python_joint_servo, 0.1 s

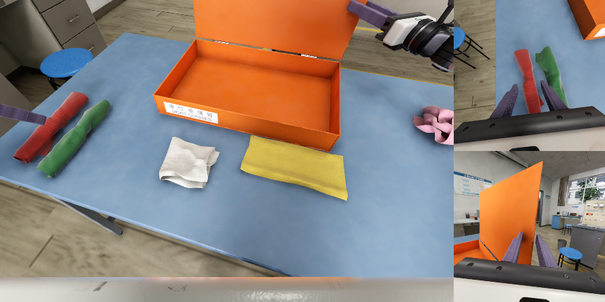R joints 71 46 -73 46 1 30 -98, 791 -357 219, 88 47 1, 47 -88 -11, 36. L joints 101 86 -106 94 -84 56 -12, 513 493 83, 48 -15 -87, -30 -96 0, 62. Torso joints 303. Base. Head 0 55. Camera 142 0 461, 57 0 -82, 0 -100 0
right.servo_j([1.234, 0.810, -1.270, 0.811, 0.021, 0.526, -1.711])
right.gripper.move(0.036)
left.servo_j([1.765, 1.505, -1.841, 1.635, -1.459, 0.978, -0.206])
left.gripper.move(0.062)
torso.move(0.303)
base.move(0.000, 0.000, 0.000)
head.move(-0.001, 0.959)

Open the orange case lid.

right.servo_j([1.237, 0.794, -1.276, 0.793, 0.023, 0.509, -1.691])
left.servo_j([1.765, 1.503, -1.842, 1.633, -1.459, 0.978, -0.207])
